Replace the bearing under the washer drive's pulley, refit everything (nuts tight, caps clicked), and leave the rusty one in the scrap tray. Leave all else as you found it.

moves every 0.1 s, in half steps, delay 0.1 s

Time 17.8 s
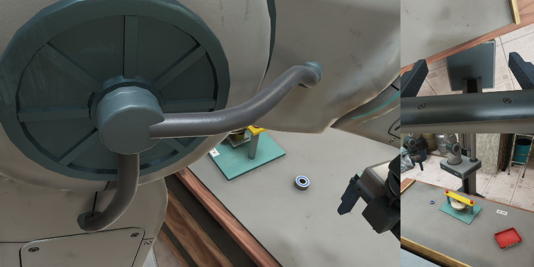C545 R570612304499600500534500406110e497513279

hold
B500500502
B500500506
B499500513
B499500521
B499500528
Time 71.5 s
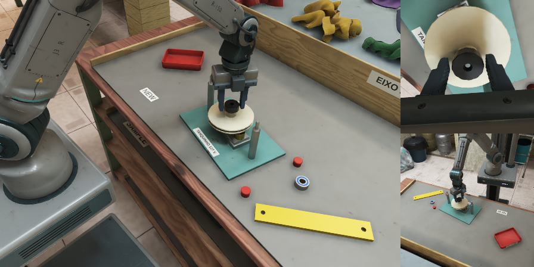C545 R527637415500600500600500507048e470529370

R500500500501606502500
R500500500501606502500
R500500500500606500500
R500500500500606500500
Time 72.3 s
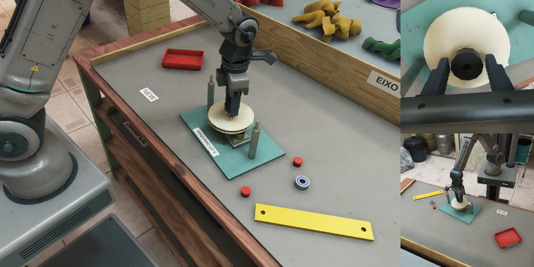C545 R527637415500600500506500400048e464527381

R500500500500606500500
R500500500500606500500
R500498500500606500500
R500500500500606500500
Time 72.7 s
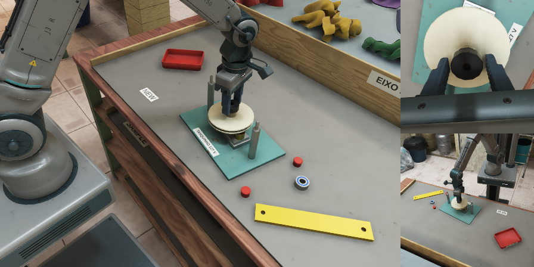C545 R527637415500600500433500426048e462527387

R500500500500606500500
R500500500500606500500
R500500500500606500500e490502522
R500500500500606500500
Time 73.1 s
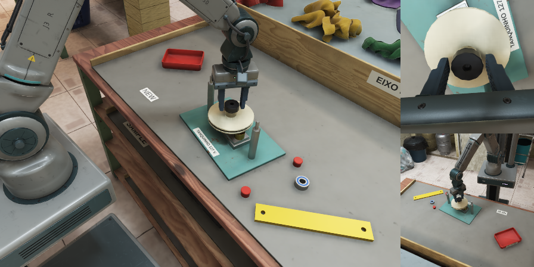C545 R527637415500600500400500496048e459527393

R499500498500608500500
R500500500500606500500
R500500500500606500500
R500500500500600500500
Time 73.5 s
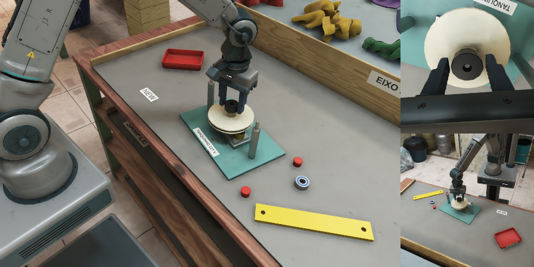C545 R527637415500600500427500568048e457528399

R500500500500562500500
R500500500500522500500
hold
R500500500499500498460
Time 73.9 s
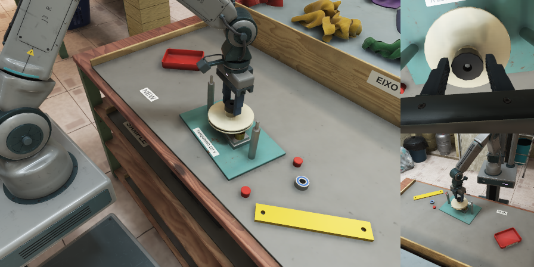C545 R527637415500600500457500590048e455529403

R500500500499500498460
R499500498500500500462
hold
R499500498500492500500
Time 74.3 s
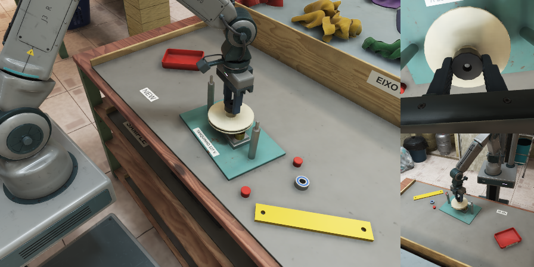C545 R527637415500600500458500591038e455529403

R500500500500452500500
R500500500500412500500
R500500500500392500500
R500500500500388500500
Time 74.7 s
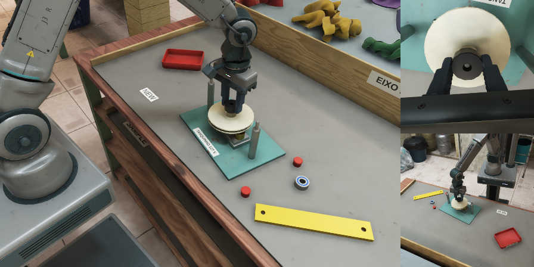C545 R527637415500600500417500556038e457528399

R500500500500388500500e515494464
R500500500500388500500
R500500500499388498500
R500502500499388498500
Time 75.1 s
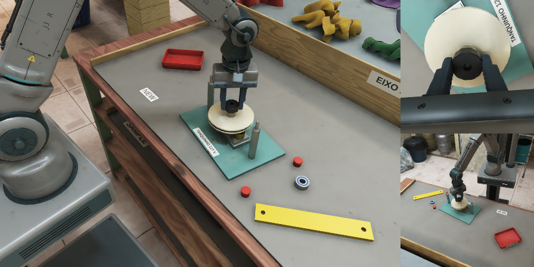C545 R527637415500600500401500486038e459527393

R500502500499388498500
R500502500499388498500
R500502500499388498500
R500502500499388498500
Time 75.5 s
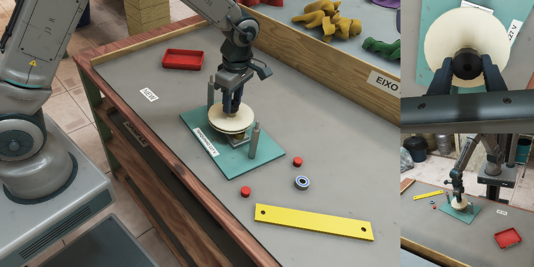C545 R527637415499600500452500412038e462527386

R500502500499388498500
R500502500499388498500e513500467
R500502500501388498500
R500502500501388498500
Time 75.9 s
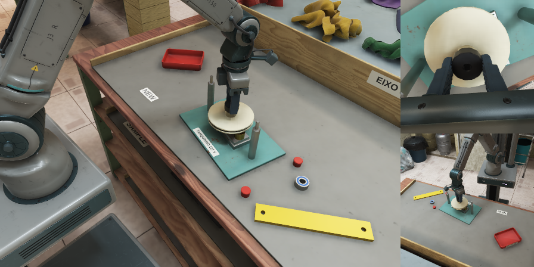C545 R527637415499600500523500403038e464527382

R500502500501388498500
R500502500501388498500
R498502501501388498500
R498502501501388498500
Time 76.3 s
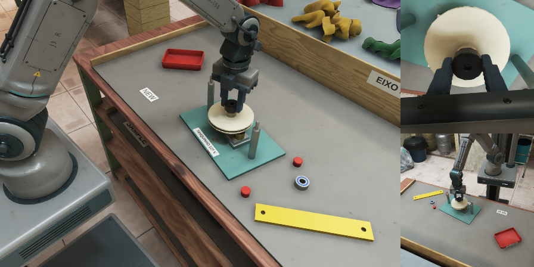C545 R527637415499600499592500461038e468528374

R498502501501386498500
R498502501502386499500
R498502501502388499500
R498502501502388499500e520514461
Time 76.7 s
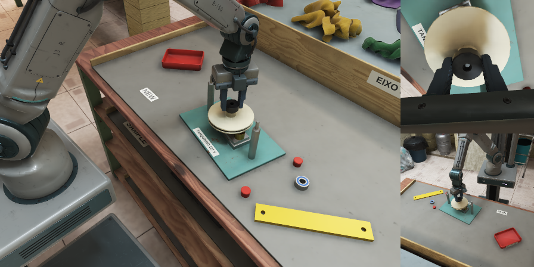C545 R527637415500600499594501533038e470529370

R498502501502388499500
R498502501502388499500
R498502501502388499500
R498502501502388499500
